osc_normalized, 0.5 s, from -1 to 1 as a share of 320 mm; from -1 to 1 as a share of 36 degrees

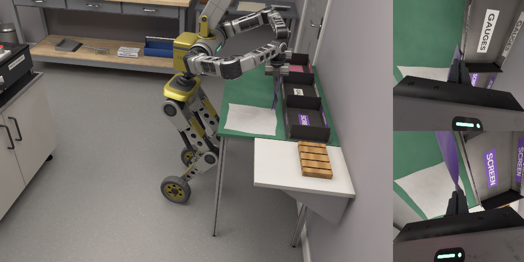R 461 -145 171, 13 2 -99, 99 6 13, 2. L 448 51 171, 13 3 -99, 99 6 13, 3. Base. Camera 590 -1752 1002, -26 77 -58, 94 34 4

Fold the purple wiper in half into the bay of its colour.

[0.177, -0.307, 0.016, 0.010, -0.155, 0.189, 1.00, 0.105, -0.309, 0.015, 0.003, -0.155, 0.189, 0.89, 0.000, 0.000, 0.000]
